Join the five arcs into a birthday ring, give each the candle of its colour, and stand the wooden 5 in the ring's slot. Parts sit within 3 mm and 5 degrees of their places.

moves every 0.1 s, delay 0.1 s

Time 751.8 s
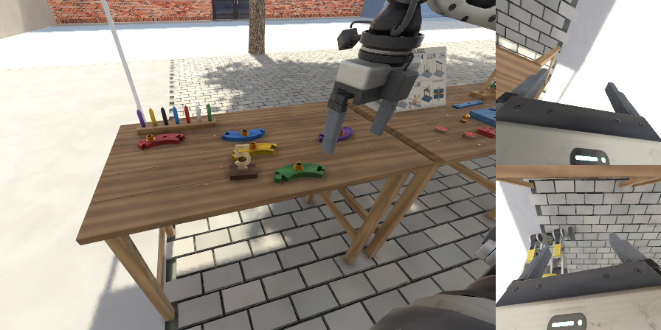C538 R546549329500600500588500548110e608512297 L369558282500600500412500452110e378518212 E472539

hold
B500500497
B500500490
B500500479
L501500501 B500500468
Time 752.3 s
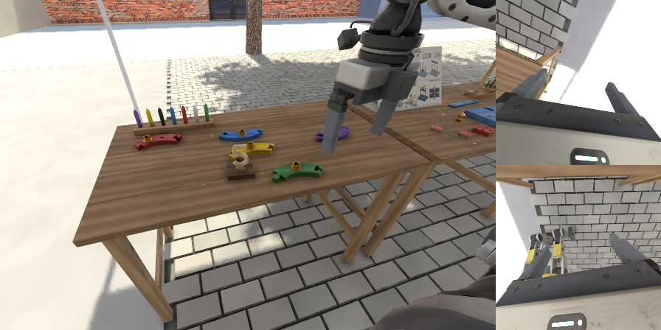C538 R546549329500600500588500548110e608512298 L369558282500600500412500452110e378518211 E472539

R501500500 B500500459
B500500450
L500500501 B500500442
R501500500 B500500435
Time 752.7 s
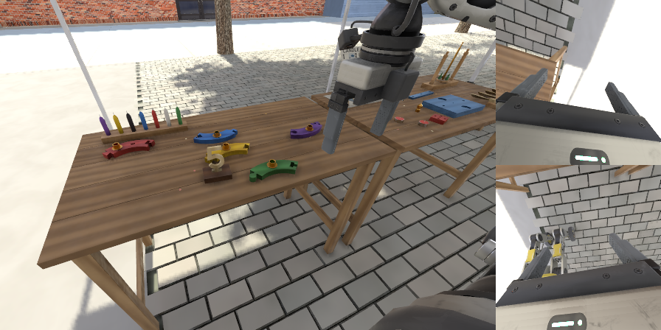C538 R546549329500600500588500548110e607513299 L370558283500600500412500452110e378518210 E472539

B500500429
B500500424
B500500421
L501500500 B500500419
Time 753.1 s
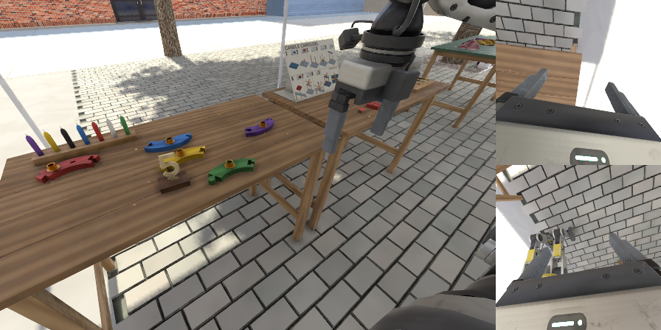C538 R547549329500600500588500548110e606513300 L369558283500600500412500452110e378518209 E472539

B500500419
B500500420
R500500499 B501500423
B501500427
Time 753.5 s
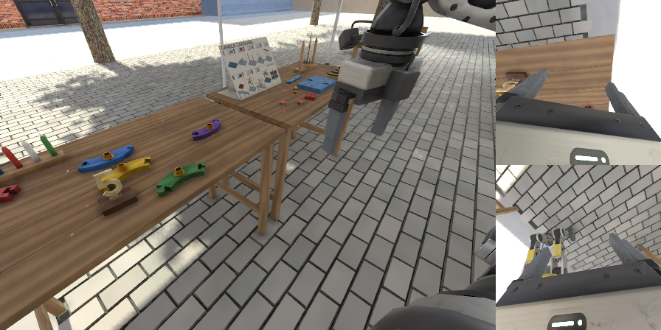C538 R547549329500600500588500548110e606513300 L370558283500600500412500452110e378518209 E472539

B500500432
R500500500 B500500438
B500500445
L499500500 B500500454
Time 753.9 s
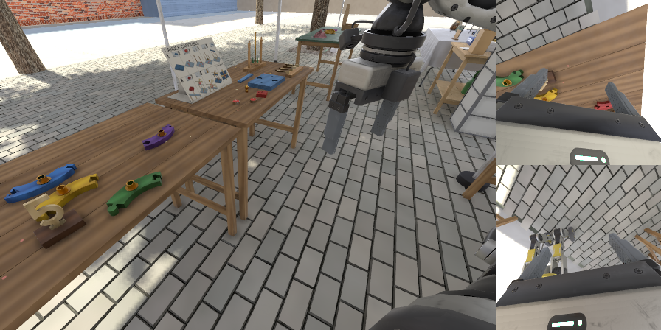C538 R547549329500600500588500548110e609513297 L370558283500600500412500452110e378518213 E472539

B500500463
R499500500 L499500499 B500500473
L499500499 B500500484
L499500498
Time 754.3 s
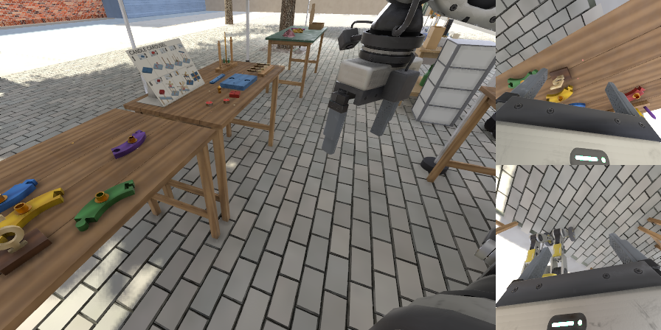C538 R546549329500600500588500548110e608513298 L369558283500600500412500452110e378518212 E472539

R499500500 B506500500
B515500502
B525500503
B534500503
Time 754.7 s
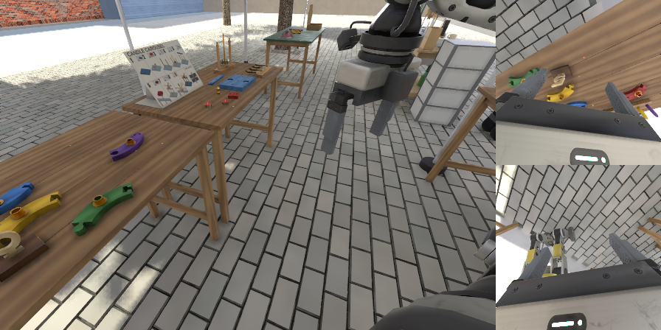C538 R546549329500600500588500548110e609512296 L369558282500600500412500452110e378518211 E472539

B543500504
B551500505
B558500506
B563501506
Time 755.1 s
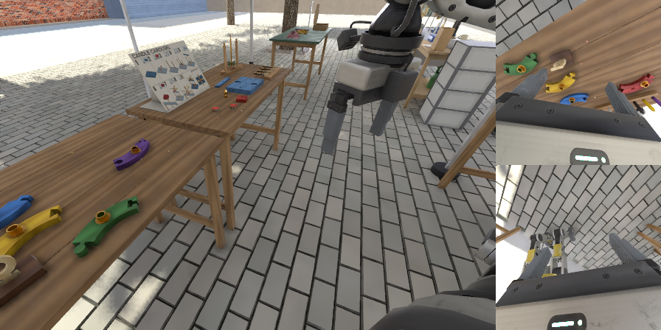C538 R546549329500600500588500548110e608512297 L369558282500600500412500452110e378518212 E472539

B566501507
B568501507
B570500507
B570500507
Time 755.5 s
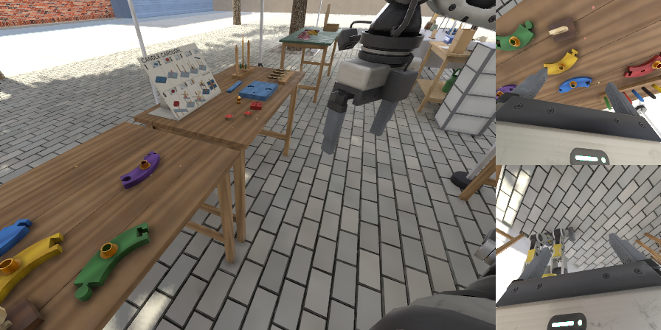C538 R546549329500600500588500548110e610512294 L369558282500600500412500452110e379518209 E472539

B567500507
L500500500 B563501507
B559501506
B553500505
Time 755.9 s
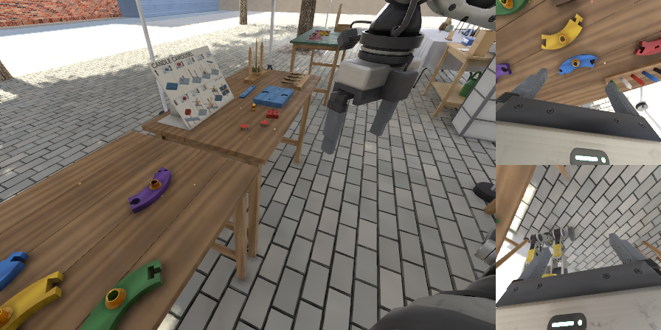C538 R546549329500600500588500548110e608512297 L369558282500600500412500452110e378518212 E472539

B546500504
B538500504
B529500503
B519500502
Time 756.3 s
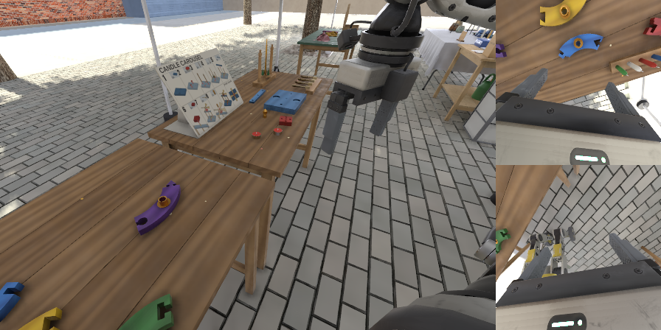C538 R546549329500600500588500548110e609512297 L369558282500600500412500452110e378518212 E472539

B509500501
R501499499
hold
hold
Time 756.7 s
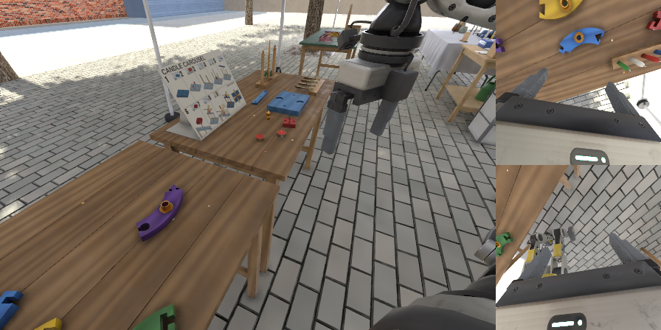C538 R546549329500600500588500548110e608512297 L369558282500600500412500452110e378518213 E472539

hold
hold
E510502
E534507
E566513
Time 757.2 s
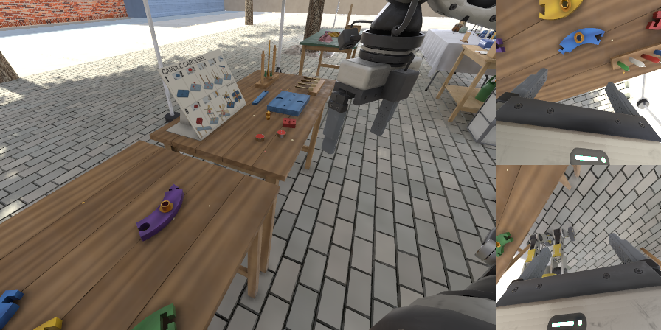C538 R547549329500600500588500547110e609512296 L370558283500600500412500453110e378518213 E472539

E600520
E627525
E643528
E647529
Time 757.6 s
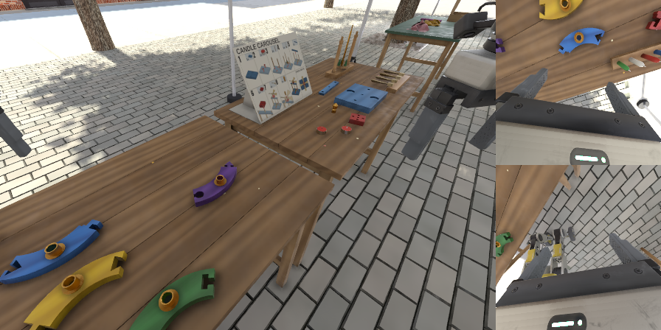C543 R585547301500600500600500506110e627510245 L405556334500600500400500494110e383517267 E497544

E639528
E618524
E588517
E552510
